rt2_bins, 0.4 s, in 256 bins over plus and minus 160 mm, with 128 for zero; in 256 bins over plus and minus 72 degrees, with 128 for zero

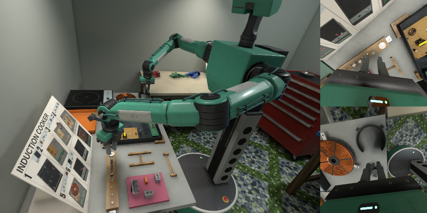R 465 -418 79, 0 1 -100, -100 -5 0, 18. L 735 200 96, 0 0 -100, -71 -71 0, 24. Base. Camera 724 765 661, -27 -82 -50, -96 25 12

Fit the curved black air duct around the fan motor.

0 95 85 128 128 128 120 212 128 128 128 128 128 128 200 128 128 128
